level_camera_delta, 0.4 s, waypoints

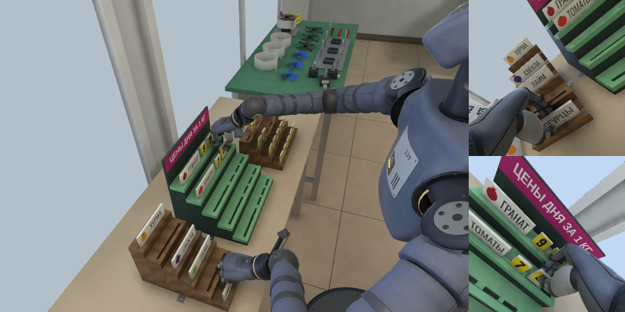R -74 721 912, -4 99 14, -95 -8 29, 1, tips 15 38 124, 23 54 125, 7 53 125, -10 43 56, -22 42 51. L -42 867 490, -22 97 9, 91 24 -35, 19, tips 15 -29 124, 24 -63 125, 6 -63 126, -10 -41 66, -22 -39 59. Base. Camera 1729, -3 64 76, 100 4 0

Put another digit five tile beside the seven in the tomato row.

R500512500500500500499t502517493i498491497m499490495r500499500l500500500 L500500500500500499501t500500500i500500500m500500500r500500500l500500500 B500500500
